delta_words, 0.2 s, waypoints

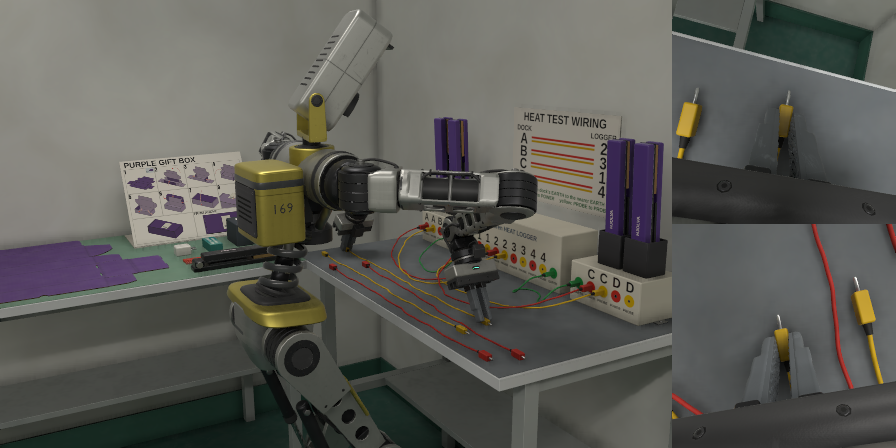R 314 584 1521, 20 87 -46, -91 -1 -41, 11. L 16 583 2147, -23 87 45, 89 0 45, 11. Base. Camera 1401, -1 23 97, 100 3 0

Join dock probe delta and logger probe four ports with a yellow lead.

R right 30 up 40 ccw 10 close 11 L right 50 up 40 near 40 cw 10 tipright 2 close 11 B500500500
